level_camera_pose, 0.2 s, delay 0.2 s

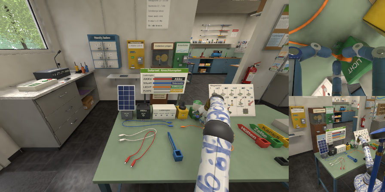R 455 526 641, -2 91 41, -4 -41 91, 23, tips 0 -20 132, 17 10 133, -17 10 133. Base. Camera 1327, 0 45 90, 100 0 0
R614631410498591541496459591023t500500500i500500500m500500500 B500500500

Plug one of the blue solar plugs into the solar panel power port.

R611623405500592538496462592030t500497500i503502500m497502500
